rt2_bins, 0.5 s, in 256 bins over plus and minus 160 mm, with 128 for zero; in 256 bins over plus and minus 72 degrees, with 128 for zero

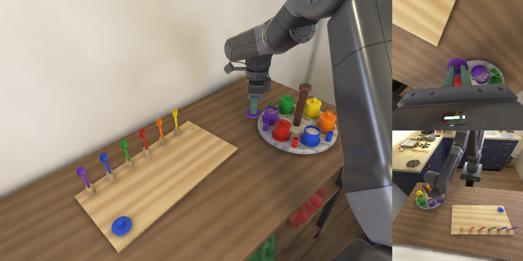R 614 -192 128, 0 0 -100, 74 -67 0, 14. Base. Camera 99 313 631, 68 -36 -64, -52 -85 -7

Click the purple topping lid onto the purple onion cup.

0 138 51 117 128 128 128 255 128 128 128
